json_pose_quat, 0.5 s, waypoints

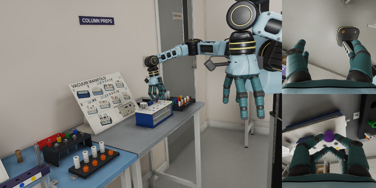R 496 -284 115, -11 13 -99, -74 -67 0, 21, tips 19 -18 131, 19 19 131, -19 5 127, -19 -6 127. L 291 418 265, 0 0 -100, 0 -100 0, 112, tips 19 66 131, 19 -66 131, -19 -66 131, -19 66 131. Base. Camera 510 972 451, 7 -97 -23, -99 -5 -9
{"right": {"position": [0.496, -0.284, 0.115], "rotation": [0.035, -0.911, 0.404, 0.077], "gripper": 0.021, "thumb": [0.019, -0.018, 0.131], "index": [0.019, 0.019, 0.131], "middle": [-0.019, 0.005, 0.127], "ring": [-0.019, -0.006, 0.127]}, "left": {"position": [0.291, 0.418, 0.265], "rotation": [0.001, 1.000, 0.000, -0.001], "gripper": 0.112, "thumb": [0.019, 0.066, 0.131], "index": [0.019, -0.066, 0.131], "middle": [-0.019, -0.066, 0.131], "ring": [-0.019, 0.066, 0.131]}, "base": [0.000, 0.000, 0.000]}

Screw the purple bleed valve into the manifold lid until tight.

{"right": {"position": [0.516, -0.282, 0.115], "rotation": [0.076, -0.493, 0.866, 0.040], "gripper": 0.006, "thumb": [0.019, -0.002, 0.124], "index": [0.019, -0.006, 0.120], "middle": [-0.019, -0.006, 0.121], "ring": [-0.019, 0.005, 0.121]}}
